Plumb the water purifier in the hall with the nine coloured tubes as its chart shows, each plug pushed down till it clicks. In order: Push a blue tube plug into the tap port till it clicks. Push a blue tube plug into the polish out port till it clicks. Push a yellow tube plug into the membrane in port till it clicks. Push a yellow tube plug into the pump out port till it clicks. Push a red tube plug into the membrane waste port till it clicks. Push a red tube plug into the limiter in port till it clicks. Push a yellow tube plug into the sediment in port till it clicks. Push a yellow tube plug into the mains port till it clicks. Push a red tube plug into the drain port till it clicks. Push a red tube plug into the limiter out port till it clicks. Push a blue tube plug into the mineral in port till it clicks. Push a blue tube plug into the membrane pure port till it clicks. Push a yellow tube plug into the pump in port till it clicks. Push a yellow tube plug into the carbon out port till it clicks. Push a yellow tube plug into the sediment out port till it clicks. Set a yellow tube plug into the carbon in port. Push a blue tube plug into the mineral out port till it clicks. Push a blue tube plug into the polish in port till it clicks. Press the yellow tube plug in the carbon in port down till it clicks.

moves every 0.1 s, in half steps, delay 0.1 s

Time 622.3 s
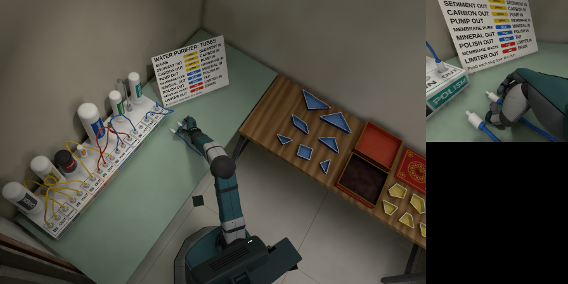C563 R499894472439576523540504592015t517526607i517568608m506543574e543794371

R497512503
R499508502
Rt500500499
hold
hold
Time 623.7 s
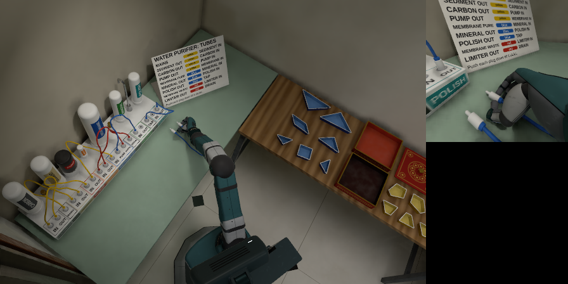C563 R499895473439575523540504592007t517530606i518559607m506543574e542796373

Rt502517492i503486492m500500497
Rt501512496i501489495m500500497
Rt501510496
Rt501512495i502488494m500500497
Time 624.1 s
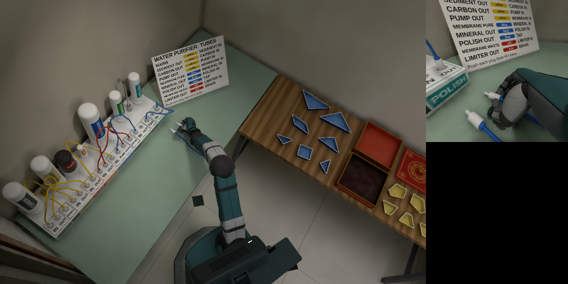C563 R499895472439575523540504592003t518533605i518558607m506544572e542796373

Rt502514493i503486492m500500497
Rt502516492i503484491m500500497
Rm500500497
Rm500500497
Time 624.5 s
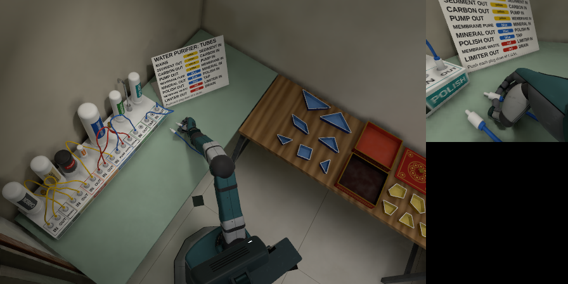C563 R499895472439575523540504592002t517534605i519558608m506545568e542796372

R498500501t502516492m500500497
R498496501
R498494501i502483489m500500497
R500486500507500502500t502513494i501486492
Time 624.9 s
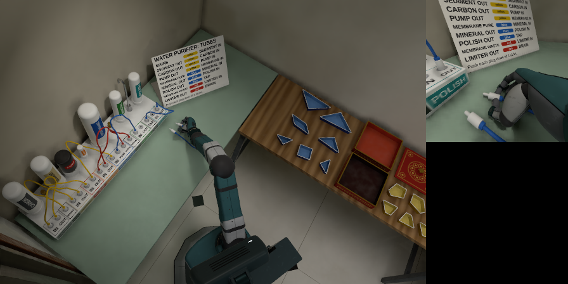C563 R499895472439576523540504592002t517534606i520558609m506545565e542796372

R501474498521500507500t502508496i501490494m500500497
R503460495531500512500t502507497i500491495m500501498
R503452495537500514500
R504442493542502517500t502509496i500490494
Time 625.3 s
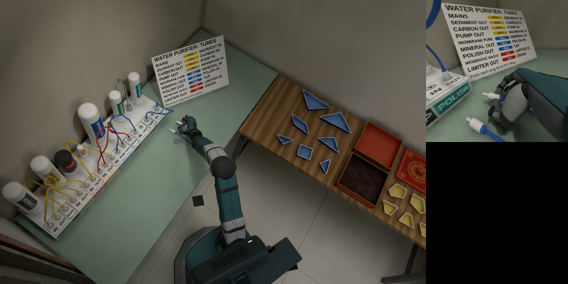C563 R499888472435567535540491591003t517534606i519558609m506545562e543794370

R508430491547502520500t502511495i502488493m500500501
R513418488552502522500t502513494i503487492
R515412485555502526500t502514493i502485491
R516408485556502528500t502516491i501484489
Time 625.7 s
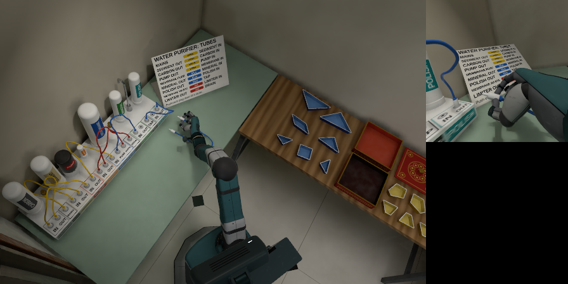C563 R501872471428541556544466583003t517534606i518558608m506545563e544792369

R521406486555502532500t503517491i504483489
R523398485552500535500
R521386488545498535500
R519372488542494536500
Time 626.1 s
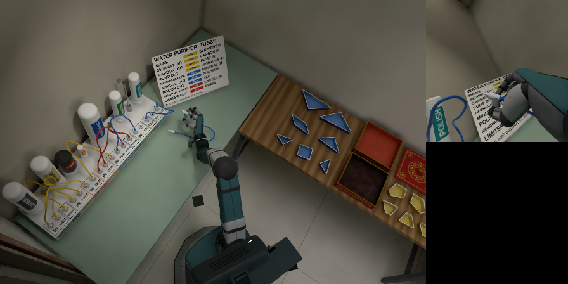C563 R506846468423497564556448564002t517534606i518558608m506545563e545792369

R520364490537492535500
R521358492532492530500
R518354491524494520500
R512384490518498512500t502515492i503485491
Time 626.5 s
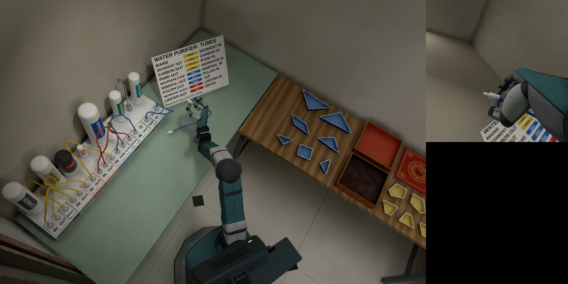C563 R509819466424469557563447556002t517534606i518558608m506545563e547788366

R507440494t502513493i503486492
Rt502514492i503486491
Rt502511495i502489494m500500499
Rt501508496i502492495
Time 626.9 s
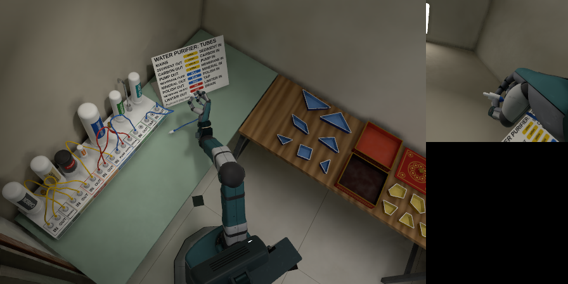C563 R510807465424464555565446554003t517534606i518558608m506545563e549784360

hold
hold
R498500501m500500501
hold
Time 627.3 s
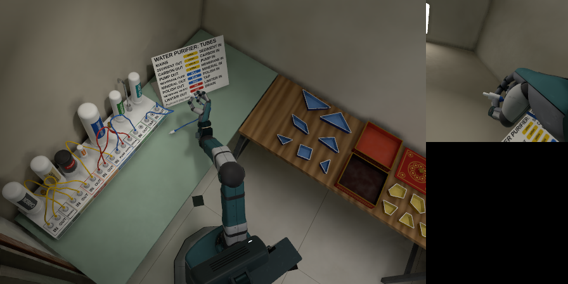C563 R510807465424464555565446553003t517534606i519558608m506545562e549784360

hold
hold
hold
R502438493506502500500
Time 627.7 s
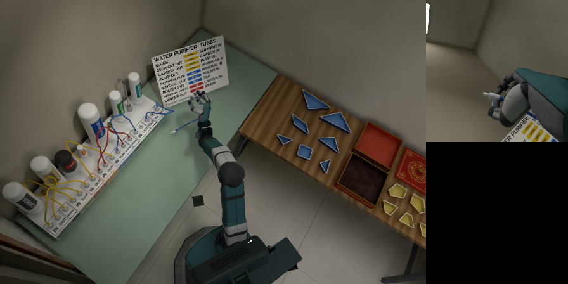C563 R510807465424464555565446554003t517534606i519558608m506545563e549784360

R506376486512504499500
R508350471513502501500i501491495
R502360458509500502500i501492496
R487386427504494501500i501491495
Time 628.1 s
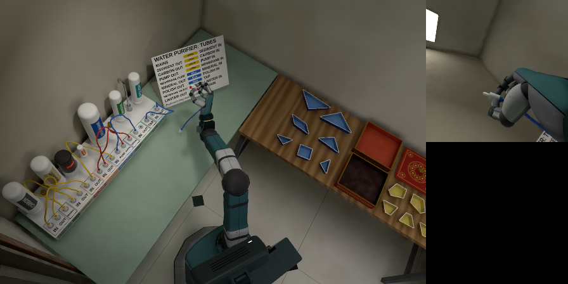C563 R511783461425460553566442549003t517534606i519558608m506545563e552778351

R474418393504490499500
R458466377503486497500
R448516378503486495500t501510495i502489494
R457570400506498484500t501512494i502488493
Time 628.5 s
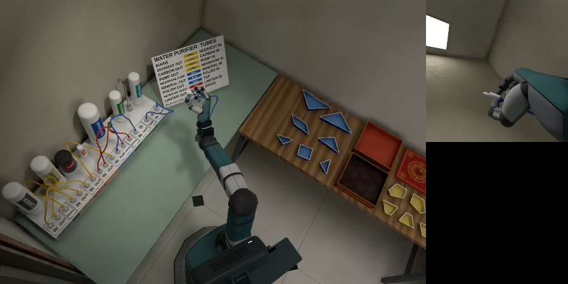C563 R505769438421459546561440552003t517534606i518558608m506545563e557771330

R473606429509514474500t502514493i503486492
R481612464513526465500t502515492i503485491
R480600487514532461500t502517490i504483489
R468582503515534456500
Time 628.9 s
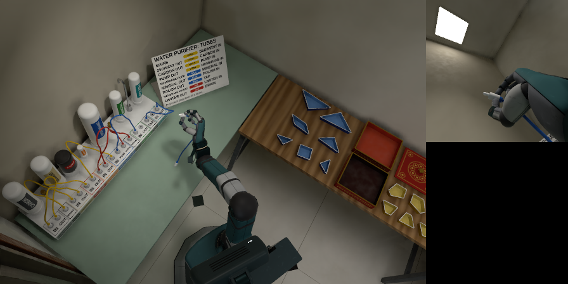C563 R500790426421472554553426540003t517534606i519558608m506545563e557770326

R458566514515534452500
R452554520515534450500
R450548523513532451500t502515492i503485491
R456550519510530449500t502514493i503486492
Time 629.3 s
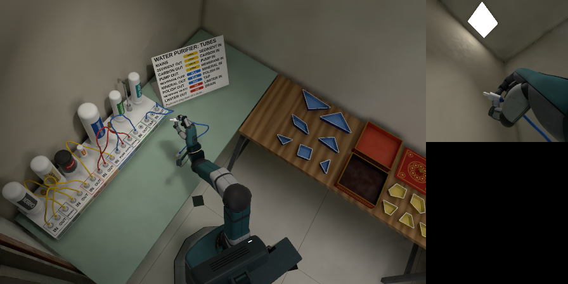C563 R493804430430492571532407520003t516534606i518558608m506545563e552772334

R463552515510528447500t502515492i503485491
R469550509507528446500t502517490i503483489
R475546507505524445500
R479544506502522443500
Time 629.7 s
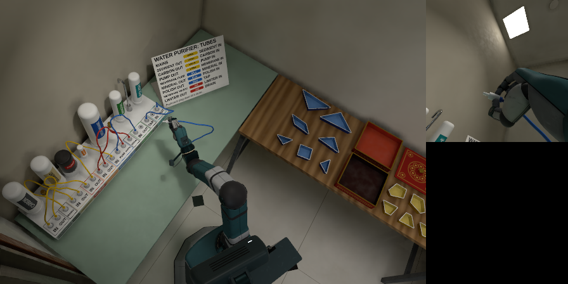C563 R486816434447511584497401511003t516534606i519558608m506545563e549773337

R479546506500518442500
R479548506497514440500
R479548506497512438500
R481550507497508438500
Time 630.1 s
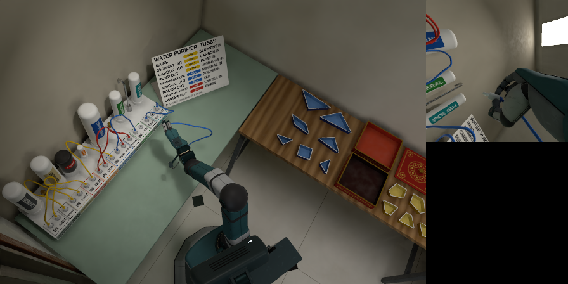C563 R482828436470531590452413514002t516534606i519558609m506545563e549772334

R481554507493504440500
R481558507489500439500
R484560509486498437500
R486566510482494437500
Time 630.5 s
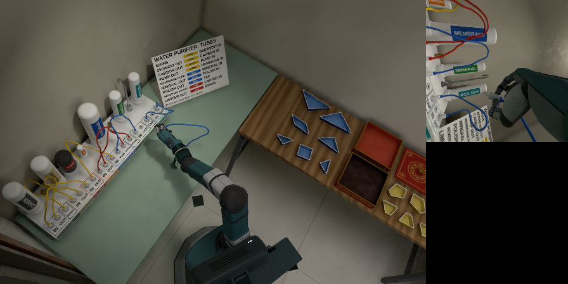C563 R480839438487544589423439519002t516534606i519558609m506545563e549772333

R484570511480492439500
R482572511480488443500
R476578519481488449500
R456582542486488460500
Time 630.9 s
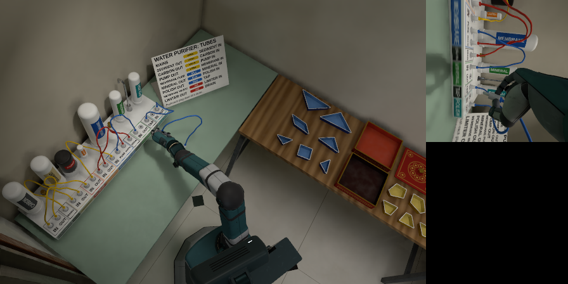C563 R477855441504558581404481518002t516534606i519558608m506545563e546774336

R437580562492488473500
R429566566496492485500
R431544557498494494500
R439524542
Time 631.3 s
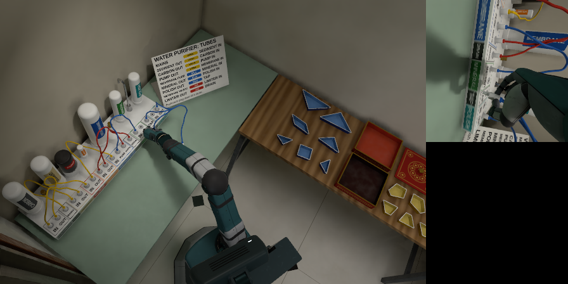C563 R463871454509561578401500511002t516534606i519558608m506545563e531786354

R450514529501498502500
R471506515501498502500
R488500503t502515491i502485491
Rt502511494i501489494m500500499
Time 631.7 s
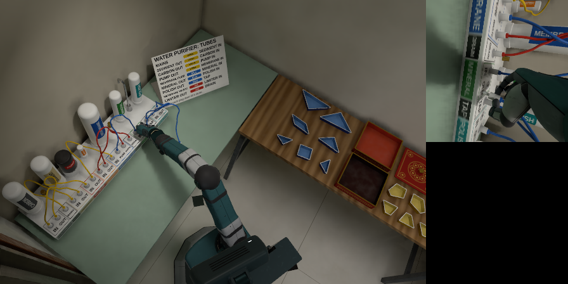C563 R457874459508562578401500510002t516534606i519558609m506545563e527791358

Rt501508496i500492496
Ri501492496
hold
R500498500
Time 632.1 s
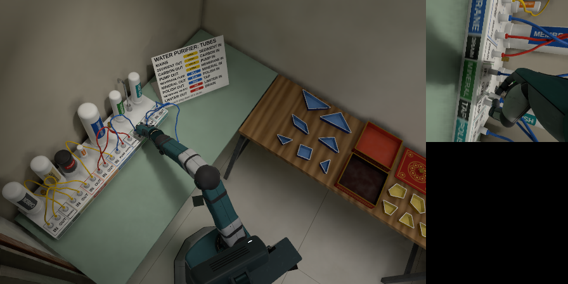C563 R456873458508561579400499510003t516534606i518558609m506545562e527791358

hold
hold
hold
hold
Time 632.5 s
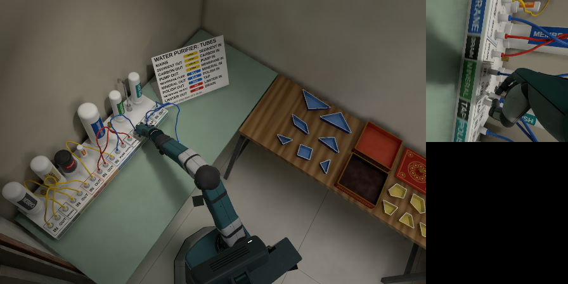C563 R456873459507561579400499510003t516534606i518558609m506545562e527791358

hold
hold
hold
hold
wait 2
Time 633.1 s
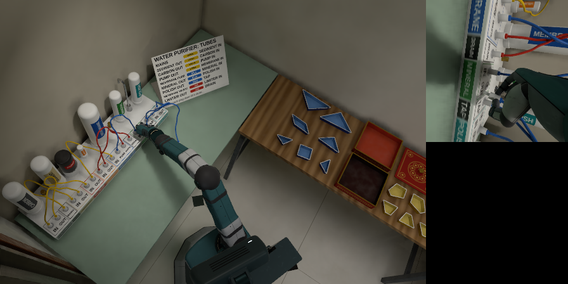C563 R456873459507561579401499510003t516534606i518558609m506545562e527791358

hold
hold
hold
hold
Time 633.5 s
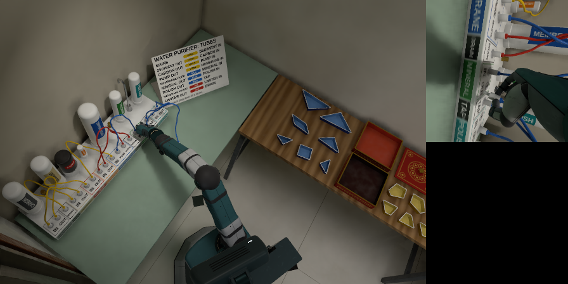C563 R456873459507561579401499510003t516534606i518558609m506545562e527791358

hold
hold
hold
hold
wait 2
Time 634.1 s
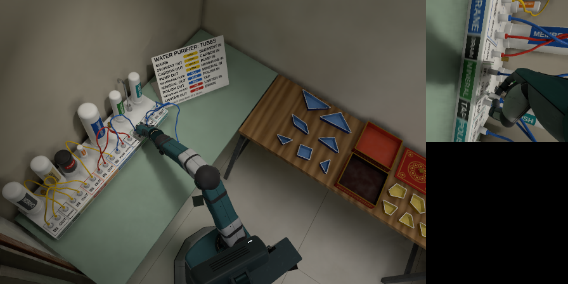C563 R456873459507561579401499510003t516534606i518558609m506545562e527791358

hold
hold
hold
R490502507
R479506514500498500500
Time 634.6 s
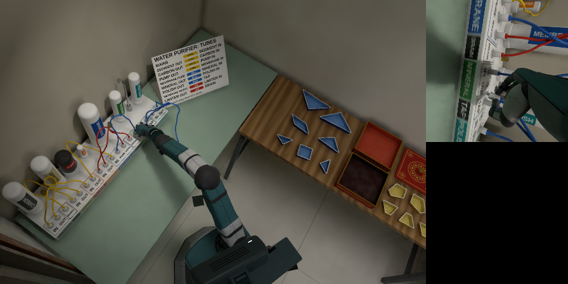C563 R456873459507561579400499510003t516534606i518558609m506545562e527791359

R472508518
R471506517500498500500t503508497i502491495m500500501
R475504515
R481502514t502510495i502489494
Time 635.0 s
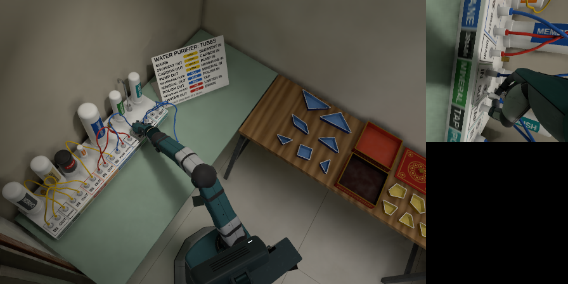C563 R450875462506561579400499509003t517534607i519557609m506545563e524795362

R488502510t502513494i502488493
R494502508t502514493i503487492
Rt502516491i503485490
Rt502518490i504484489
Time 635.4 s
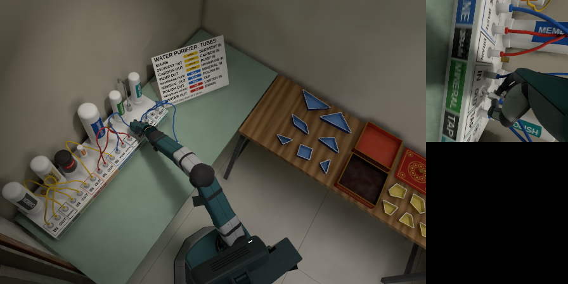C563 R448875463506562579400499508003t517534607i518557609m506545563e523797362

Rt502519489i504483488
hold
hold
hold
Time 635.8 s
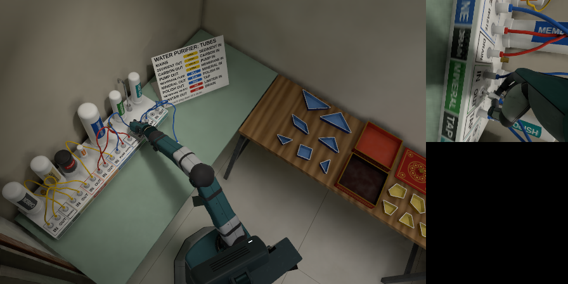C563 R448875463506562579400499508003t517534607i518557609m506545563e522797362

hold
hold
hold
hold
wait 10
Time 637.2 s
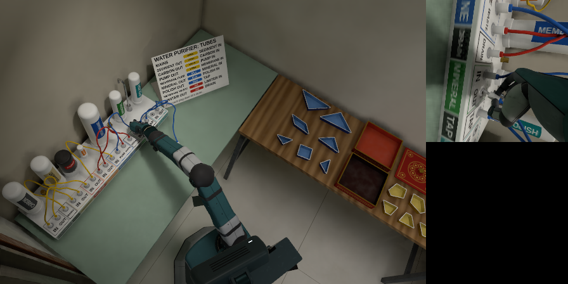C563 R448875463506562579400499508002t518534607i518557609m506545563e522797362

hold
hold
hold
hold
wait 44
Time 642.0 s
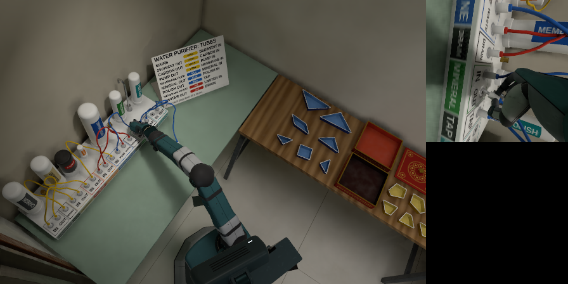C563 R448875463506562579400499508002t518534607i518557609m506545563e522797362

hold
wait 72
R502498501503498495500
R500492500504494491500
R498490499504492486500
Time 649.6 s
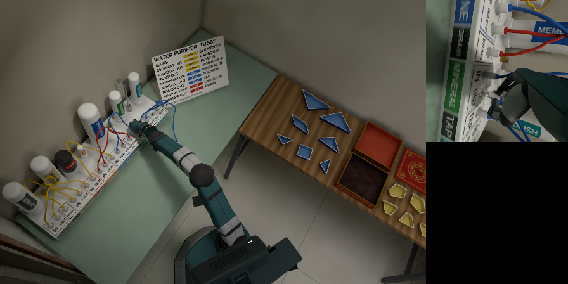C563 R448874463506561579400500507002t518534607i518557609m506545563e522797362

R498492499506490484500
R498496499507488481500
R498498499507488481500
hold
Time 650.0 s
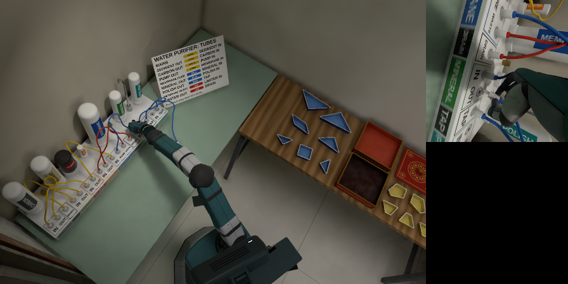C563 R447873462506557582401510500002t518534607i518557609m506545563e522796361

R501502502501498496500
hold
hold
hold
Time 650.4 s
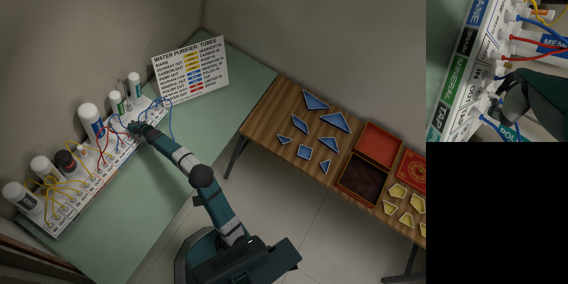C563 R446873462506556583401515497002t518534607i518557609m506545563e522796361

R505502503
hold
hold
hold
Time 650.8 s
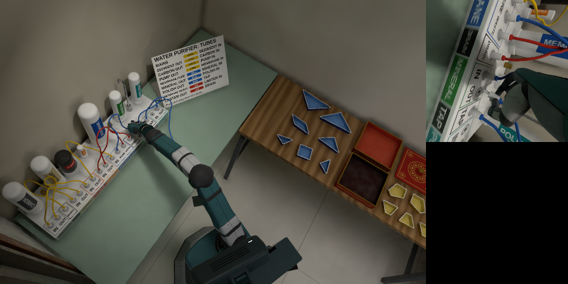C563 R446873462506556583401515497002t518534607i518557609m506545563e522796361

hold
hold
hold
hold
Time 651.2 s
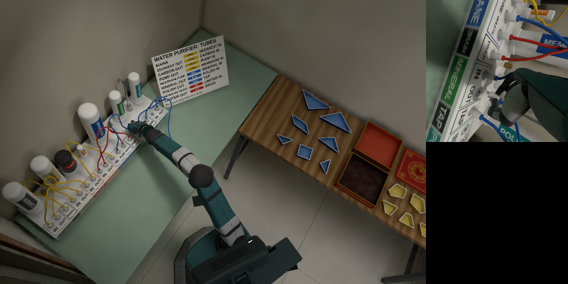C563 R446873462506556583401515497002t518534607i518557609m506545563e522796361

hold
hold
hold
hold
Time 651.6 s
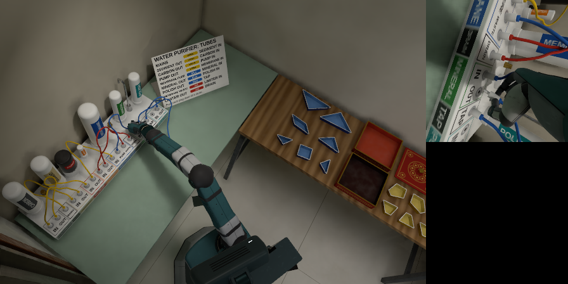C563 R446873462506556583401515497002t518534607i518557609m506545563e522796361

hold
hold
hold
hold
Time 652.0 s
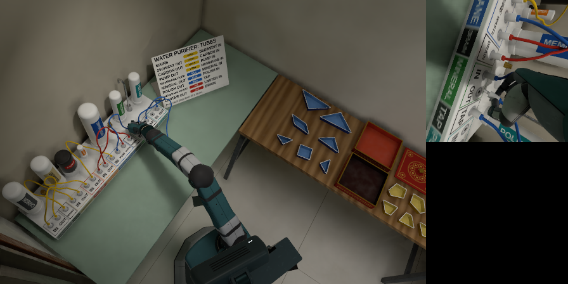C563 R446873462506556583401515497002t518534607i518557609m506545563e522796361

hold
hold
hold
hold
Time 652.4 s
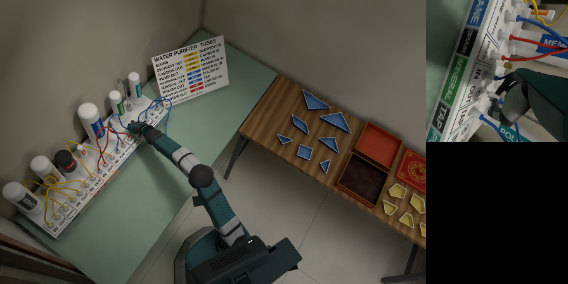C563 R446873462506556583401515497002t518534607i518557609m506545563e522796361

hold
hold
hold
hold
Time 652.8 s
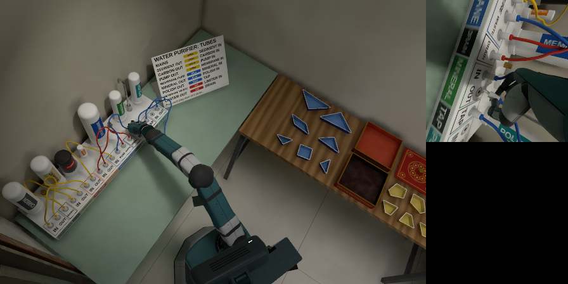C563 R446873462506556583401515497002t518534607i518557609m506545563e522796361

hold
hold
hold
hold
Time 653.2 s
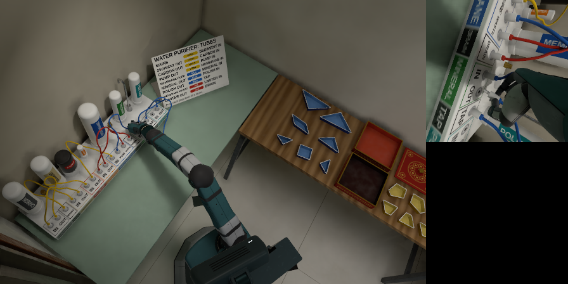C563 R446873462506556583401515497002t518534607i518557609m506545563e522796361

hold
hold
hold
hold
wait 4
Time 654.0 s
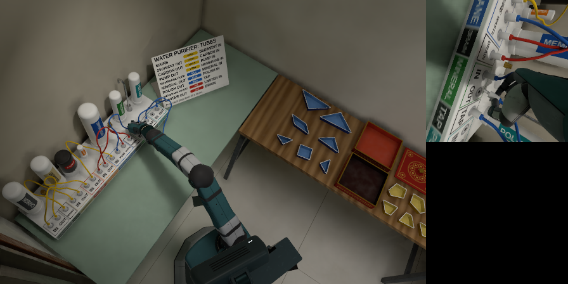C563 R446873462506556583401515497002t518534607i518557609m506545563e522796361

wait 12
R507504510490510507500
R509506518477520515500
R512508521474526518500
R512510521475524515500
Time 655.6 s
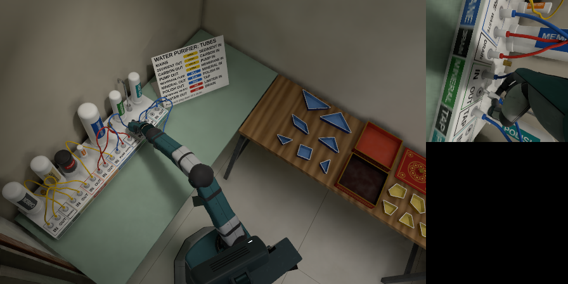C563 R447873463509562578401510503002t518534607i518557609m506545563e522797363

R511510518481518512500
R510508512488512508500t502515492i503486491m500500499
R509506508495506504500t501510495i502490494
Rt501509496i502491495
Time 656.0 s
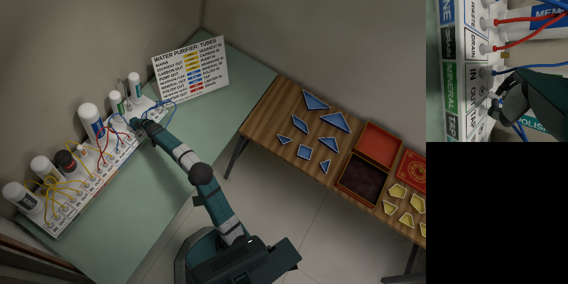C563 R448876466512574567401502516002t518534607i518557609m506545563e522800365

hold
R502498501500500500500
hold
R500500500
